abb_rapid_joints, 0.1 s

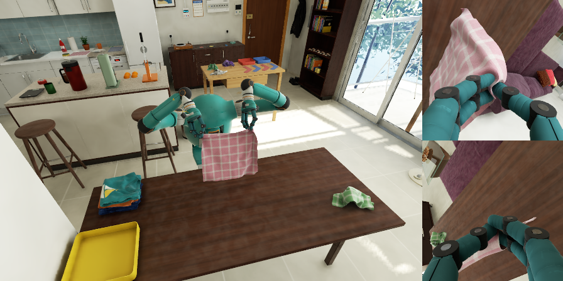R joints 129 69 -41 111 84 -102 -161, 538 -132 343, 66 20 -73, -40 -72 -56, 0, tips 0 -3 144, 12 2 146, -12 7 146. L joints 135 70 -49 111 -94 101 98, 534 134 344, 66 -14 -74, 69 49 53, 0, tips 0 8 146, 12 -5 147, -12 -5 146. Torso joints 312. Base. Camera 1458 -239 959, -81 14 -58, 20 98 -5
T_ROB_R: MoveAbsJ [129.2,68.7,-40.8,111.0,84.0,-101.5,-161.5], vmax, fine, tool0;
T_ROB_R: g_MoveTo 0.0;
T_ROB_R: Set_thumb [0.0,-3.2,144.4];
T_ROB_R: Set_index [11.5,2.4,145.9];
T_ROB_R: Set_middle [-11.5,7.1,146.1];
T_ROB_L: MoveAbsJ [135.5,70.0,-48.6,110.9,-94.3,101.1,97.9], vmax, fine, tool0;
T_ROB_L: g_MoveTo 0.0;
T_ROB_L: Set_thumb [0.0,8.4,145.5];
T_ROB_L: Set_index [11.5,-5.4,147.3];
T_ROB_L: Set_middle [-11.5,-5.0,146.2];
Set_torso [311.6];
Set_base [0.0,0.0,0.0];

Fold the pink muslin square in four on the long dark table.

T_ROB_R: MoveAbsJ [129.1,68.7,-40.8,110.8,83.9,-101.5,-161.6], vmax, fine, tool0;
T_ROB_R: Set_thumb [0.0,5.6,140.0];
T_ROB_R: Set_index [11.5,-4.0,143.0];
T_ROB_R: Set_middle [-11.5,-0.5,143.3];
T_ROB_L: MoveAbsJ [135.4,70.0,-48.7,110.8,-94.4,101.0,97.8], vmax, fine, tool0;
T_ROB_L: Set_thumb [0.0,-3.2,140.1];
T_ROB_L: Set_index [11.5,4.3,143.1];
T_ROB_L: Set_middle [-11.5,3.2,142.5];
Set_base [-55.6,0.0,-0.1];
